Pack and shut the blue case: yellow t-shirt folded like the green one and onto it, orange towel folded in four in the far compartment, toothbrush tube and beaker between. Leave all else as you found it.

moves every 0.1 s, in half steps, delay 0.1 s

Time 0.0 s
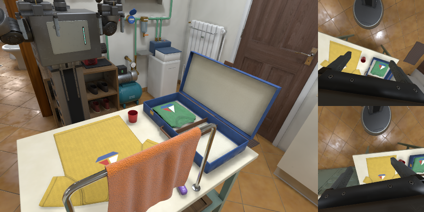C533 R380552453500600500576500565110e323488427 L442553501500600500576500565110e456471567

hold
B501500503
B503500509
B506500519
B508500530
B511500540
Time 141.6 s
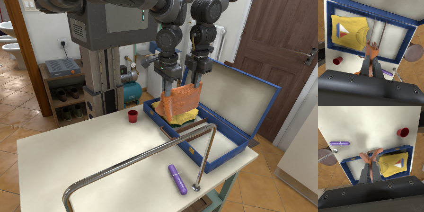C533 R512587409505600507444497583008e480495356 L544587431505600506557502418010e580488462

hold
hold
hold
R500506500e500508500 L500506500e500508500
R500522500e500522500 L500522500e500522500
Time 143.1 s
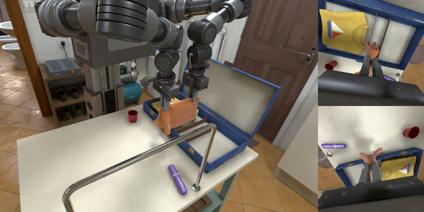C533 R512605409505600507444497583008e480512356 L544605431505600505557502418010e580506462

hold
hold
hold
hold
hold
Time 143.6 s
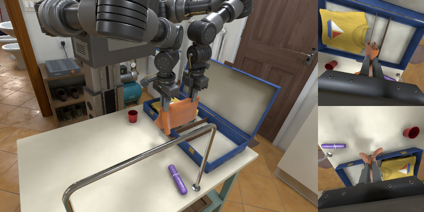C533 R512605409505600507444497583008e480513356 L544605431505600506557502418010e580506462

hold
R500500500
hold
hold
hold
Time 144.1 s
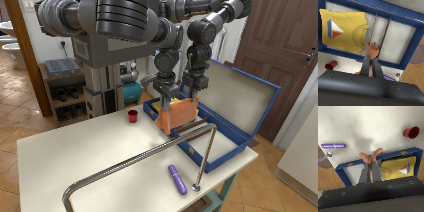C533 R512605409505600507444497583008e480513356 L544605431505600506557502418010e580506462

hold
hold
hold
hold
hold
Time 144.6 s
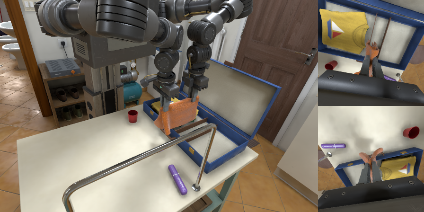C533 R512605409505600507444497583008e480513356 L544605431505600506557502418010e580506462

hold
hold
R506500504 L508500501
R516500505502500498500 L516500505502500498500
R527500508504500496500 L529500508504500496500
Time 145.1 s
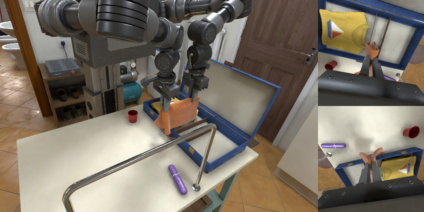C533 R513605409505600507444497583008e481513356 L545605431505600506557502418010e581506463

R535500511506500496500 L535500511508502495500
R537500513508500495500 L539500511510502495500
R539500513510500495500 L541500511510502497500
R537500513512500495500 L539500511510500497500
R537500513512498497500 L539500513512500497500
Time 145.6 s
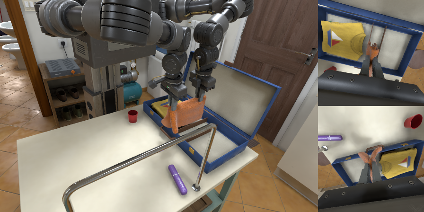C533 R522605412509599514445493583008e482516357 L554605434508599513556507417010e582506465

R537500513514498497500 L539500513514500497500
R537500513514500497500 L539500511514500497500
R537502513516500497500 L539502513516500497500e493494492
R537502513516498499500 L537504513518500499500e487490485
R537506513518498499500 L537506515518498501500e482486481
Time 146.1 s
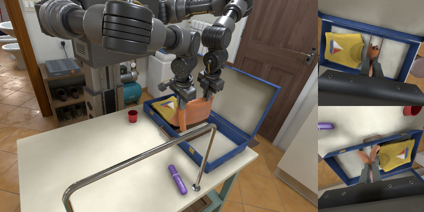C533 R532606415511596526444484581008e482520357 L564606437509596525556516419010e581505464

R535508513520498500500 L535510513520498500500e482492477
R531514512522498502500 L533514511522498500500
R527520510524498504500 L527520510522500502500
R516528505522498504500 L519528507520500504500
R508532501518498505500 L508532503518498503500
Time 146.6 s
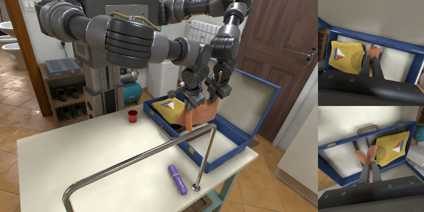C533 R539610418508590543443469576008e483529357 L571610440507591542556531423009e577508457

R500530498510500503500 L502530500512498501500
R498522498506500504500 L500522502508500501500
R498512500504500502500 L500512502502500502497
L500504502502500500497
L502500502500500500497
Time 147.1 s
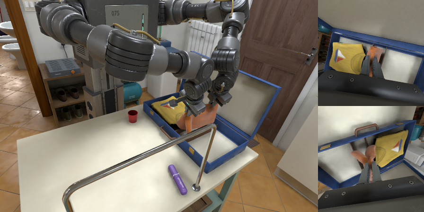C533 R540615418506587548443463574008e483534357 L572615439505588547556537426009e575513452

L500500500500500500497
L500500500500500500497
hold
L500498502500500500497
hold
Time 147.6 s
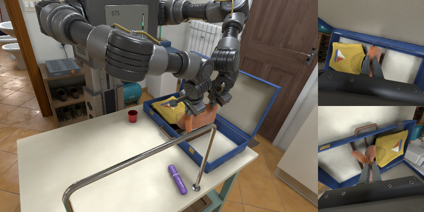C533 R539615418506587548443463574008e483534357 L572615439505588547556537426009e575513453

hold
hold
hold
hold
hold
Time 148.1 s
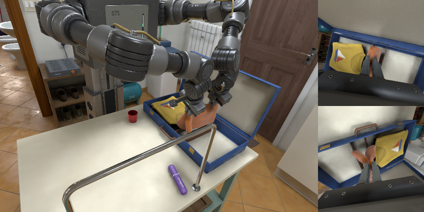C533 R539615418506587548444463574008e483534357 L572615439505588547556537426009e575513453

R494502502502502502500 L500502500502502500500
R491504507502504504500 L498504500504506502500
R487506513504508506500e496508496 L496508500506508506500
R485510515507510508500e496512496 L494512500507510508497
R485516513506510506500 L494518500504510506497
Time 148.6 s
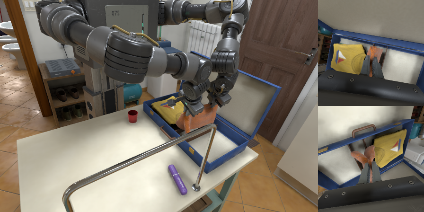C533 R538616420506586550448460576008e482535356 L571616439504587550551541425008e573514451

R487520511504508506500 L496522500504510504497
R492522507502506504500 L498524500502506504497
R498526502 L500524500502504502497
R500526498 L504526500500502500497
R502524496 L506524496500502500497
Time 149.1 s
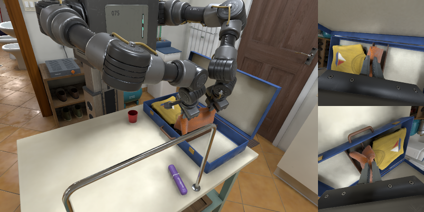C533 R536622422505585552453457577008e481541357 L570622439505586551547543423008e572519448

R505520490 L507520489498500498497
R509514483500500498500 L509514483
R512508479498498496500 L513510483498498496497
R514506477498498496500 L513506481498498496497
R514506477498498496500 L513506483498498494500
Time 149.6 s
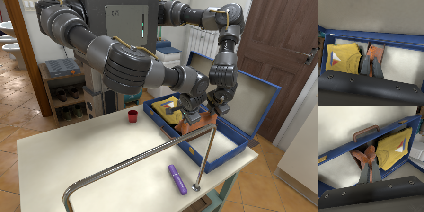C533 R539625418507586551451458577008e482542357 L573625436505587550548541423008e570523446

R514504477498498496500 L513504483498498494497
R514504477498498496500 L513506483498498496497
R512504477498498496500 L513506483498498496497
R514508477498500494500 L513508483498500496497
R514508477496500494500 L513508481498500494497
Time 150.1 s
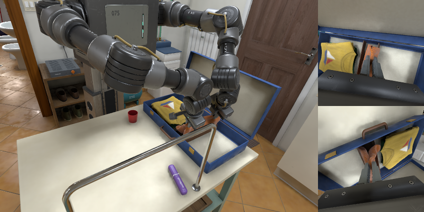C533 R542627412509586549448462577008e482542357 L576627431508587548551538423008e568525444

R514510477496500494500 L513510481496500494497
R514510477494498494500 L513510483495498492497
R514512477494500494500 L515512483493498492497
R514512479492500495500 L515514483493500492497
R512514479491500493500 L515514483491500493497
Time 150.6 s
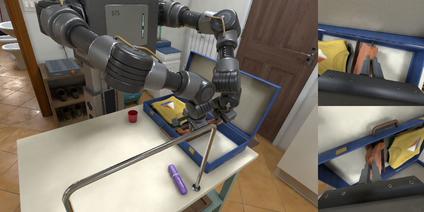C533 R546630407513588545447468578008e482542358 L579630426512589545554532422008e566528442

R512514479491500493500 L513514481491500493497
R512514477491500491500e500496498 L513514481491500493497
R514512479491500493500 L513514481491502493497
R511510481491500493500 L511512487491502493497
R507508487494502494500 L509508491494500494497e508512505
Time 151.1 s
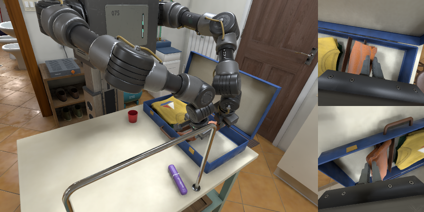C533 R549633402518590539445476580008e483542359 L582633422517591538555524420008e566530442

R504504494 L506504496496500496497
R502502498498500498500 L502502498498500498497
R500500498 L502500500500500498497
L500500500500500498497
L500500500500500498497
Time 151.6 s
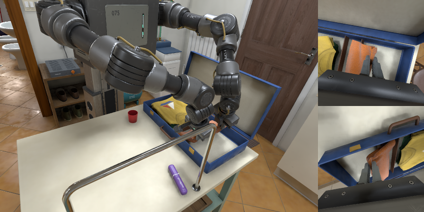C533 R550634401520591538444479580008e483542358 L583634421518591537555521419008e566531443

L500498500500500500497
L502498502500500500497
R502500498 L502500500
R504504494496500496500 L504504496498500496500
R505508490494502494500 L507510491496502494500
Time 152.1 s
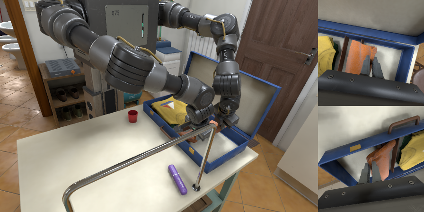C533 R550634400520591537444479580008e483543358 L583634421519591536555521419008e566531443

R509512485489502493500 L511514487491502493497
R511514481489502491500 L511514483489502491497
R513516481487502489500 L513516483489500491497
R510516479487502489500 L513516483489502491497e506518506
R510514479487502491500 L513516483489502491497e506518506
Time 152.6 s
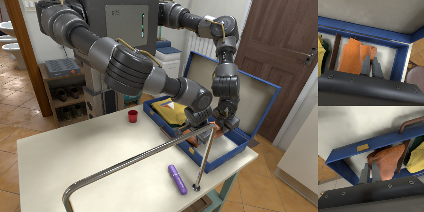C533 R553638396528592529444491583008e482544358 L586638417525592529555511417008e567534443

R510516479487502491500 L513516483489502491497e507518508
R513516481487502491500 L513516483489500493497e505514508
R511516481487502491500 L513516485489502493497
R511514481485502491500 L513516483489502493497
R511516481485504491500 L513516483489502491497
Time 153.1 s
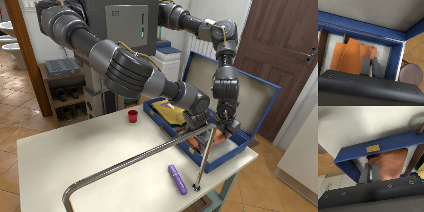C533 R556642392534592519445503584008e482546359 L589642413531593520555500416008e568537444

R513516481485504491500 L513516483489502491497e507520513
R513516481487502491500 L513516483489502491497e509522515
R513516481487502491500 L513516485489502493497e507522509
R513516483489502493500 L515516483489502493497e505520510
R511514481492502495500 L513514483492502495497e503518510
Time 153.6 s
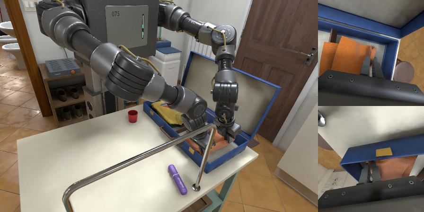C533 R559645387541591509448516584008e483549360 L592645408537592512553489416008e569542446

R509514483494502494500 L511514485494502494497e498522502
R507510485 L509510487496502496497e498518502
R503508490496502498500 L505508492
R502504494 L504504496498500498497
hold
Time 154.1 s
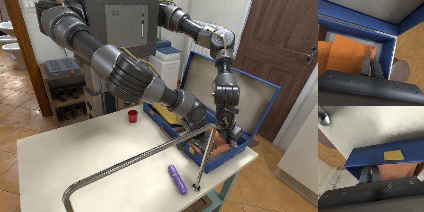C533 R561647385543590505449520584008e483550361 L593648406540591508552485416008e568546447

hold
hold
hold
R502504498 L502502500
R502504496 L504502498e502510506
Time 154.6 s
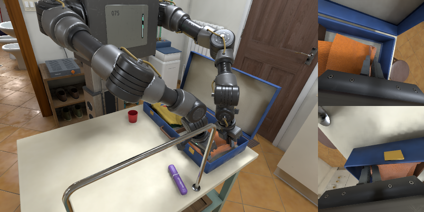C533 R561647385543590505449520584008e483550361 L593648406540591508552485416008e569546447

R502506494498500498500 L504504498e503514508
R504506494 L506504496e501514508
R504506494 L508504495498500498500e500508502
R504506494498500500500 L506504496
R504506494 L506504496
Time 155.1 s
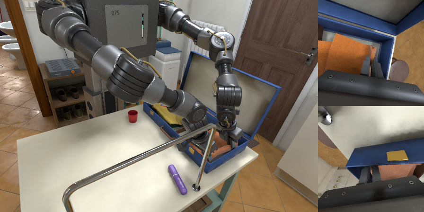C533 R562648384544590504449521584008e483551361 L594648405540591507552484416008e569548448

R502506496
L504504498
R500506498
hold
R500506498498500500500
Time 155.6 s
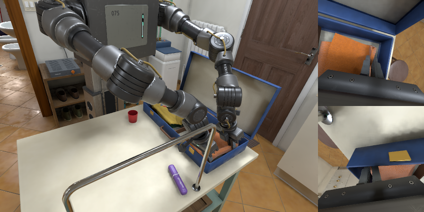C533 R562648383544590504449521584008e483551362 L595648404540591507552484416008e568549448

hold
hold
R498504500500502500517 L500500500500500500517
R498502500
R498500500 L500498502
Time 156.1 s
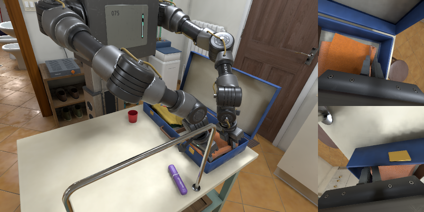C533 R562648383544590504450521584010e483551362 L595648404540591507552484416023e568548448

R500498500498500500500 L500498502
R500496502 L500494502
R498494502 L498494500
R498494502 L498494500
R498494500 L498494500
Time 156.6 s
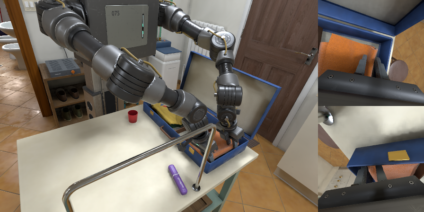C533 R562647383544590503450522584025e483550361 L594647405540591507552484416025e569547448

R500494500 L500494500
hold
L498498500
hold
hold
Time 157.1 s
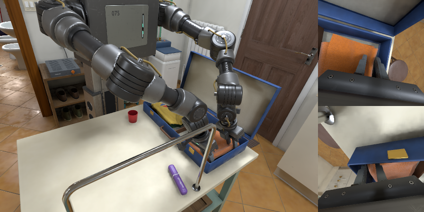C533 R562647383544590503450522584025e483550361 L594647405540591507552484416025e569547448

hold
R496488498500500498500 L498490498
R492476497 L496480496498500500500
R485458493500500496500e488466475 L494464494498500502500
R480450496 L490456497498500502500
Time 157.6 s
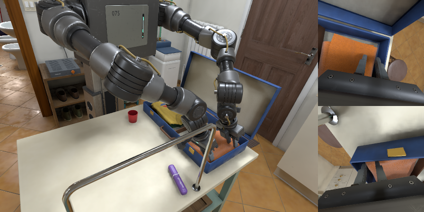C533 R561642383545589503450523584025e481547358 L594643404540592506552483416025e571544449

R474446498496498498500 L488446495498502504500
R470448502494496500500 L484446499496502504500
R469450508490494503500 L484446503496500506500
R467450511488492505500 L483448509496500506500
R463456515487488507500 L483446509496500506500
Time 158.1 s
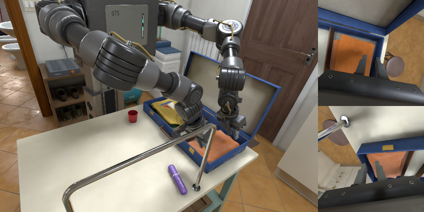C533 R553629383545589499447528580025e478536353 L590630404536593503552483416025e576534452

R461462513485486509500 L481446512496500506500e517446517
R461474513485484509500 L479444514496500506500
R461486511485482509500e511466507 L481444516496500506500e514438519
R458496507485478511500e511470509 L481444516497500508500e512438519
R458498505483474513500 L483444513497500508500e507438517
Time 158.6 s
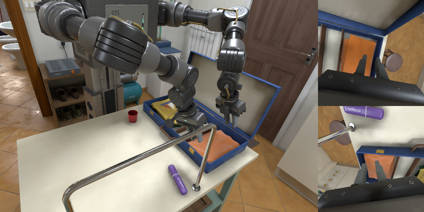C533 R543624386539592493434533568025e480526354 L585616407531595500553483417025e580520457

R458500505483472513500 L483448515499500508500e508448519
R458502505483472513500 L483448515501500508500
R462502503483470511500 L485452513501500508500
R466504501483470513500 L485456513501500508500e506460522
R468506501485468513500 L487462513501500508500e499454516
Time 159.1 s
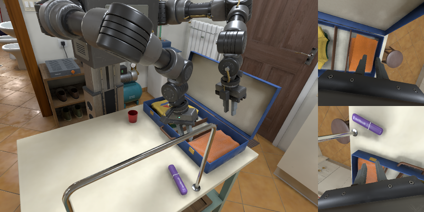C533 R534624387531594488416533544025e482521356 L581604411525597499554485417025e581509462

R470506500487470513500 L487464513501500508500e499458516
R470508498487468513500 L489466511501500508500e501468516
R472508498487468513500 L489468513503500508500
R474510496487468513500 L491470513502500506500
R476508496489470511500 L491474513502500506500e499472514
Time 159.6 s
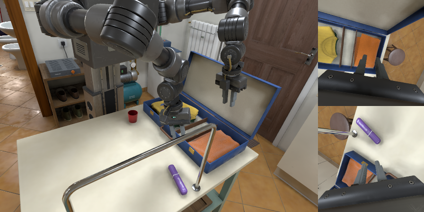C533 R527626386524596485405527515025e484519358 L579595414519598500554489417025e582501466

R480508498491476511500 L493480511500500506500e495472508
R484506497493482509500 L494484506500500504500e494474506
R492504499496490504500
hold
hold
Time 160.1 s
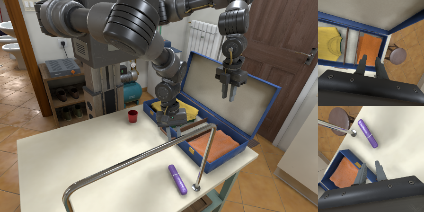C533 R523627386521596483402522501025e484519359 L577592415516599500555491417025e581497468

hold
hold
R500500498500498502525 L498506502502506502527
R498502494498494502500e493512491 L498512504502514502500
R497506488498492504500e489514487 L497522508504524504500
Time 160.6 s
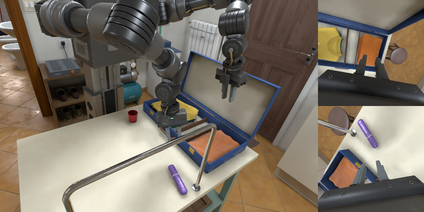C533 R523627385521596483402521499044e484519359 L577593416516599501551492414030e581497468

R497508486498490504500e491518489 L497528508504530504500
R499508484496488506500e493510492 L497532508506534504500
R497508484496488506500 L497530508504534504500
R497510484496488506500 L495532510504534504500
R497510484498488504500 L495534512504534504500
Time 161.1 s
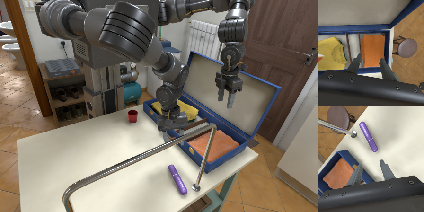C533 R523630381518597483402516489050e482522356 L576601418513599501526498403052e583501468

R499508486498488504500 L497532510504536504500
R499510486498490506500e493514492 L497532508504536506500
R499510486496490506500e493520492 L497532508504534504500
R499510486498490504500e493520491 L497534508502534504500
R499510486498490504500e493514492 L497532508502534504500
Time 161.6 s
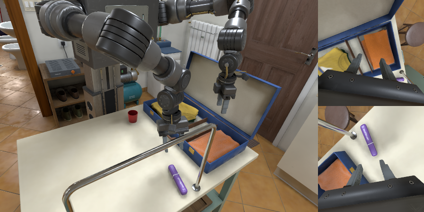C533 R522632378515597483403511480050e481525355 L575609420509600501496502400052e584506468

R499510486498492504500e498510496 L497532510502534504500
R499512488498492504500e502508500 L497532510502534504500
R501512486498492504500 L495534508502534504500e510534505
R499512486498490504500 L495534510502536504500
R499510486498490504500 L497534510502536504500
